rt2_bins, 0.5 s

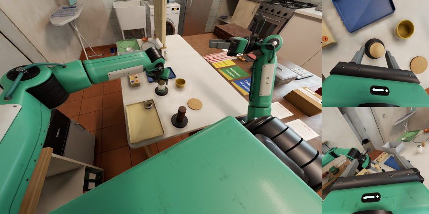R 481 -486 1102, 71 70 -7, 66 -70 -26, 110. L 577 -273 890, 30 -30 -91, -72 -70 0, 64. Camera 120 -38 1320, 53 -27 -80, -46 -89 0

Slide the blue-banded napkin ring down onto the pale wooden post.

0 128 128 128 128 128 128 0 97 176 171 128 127 97 107
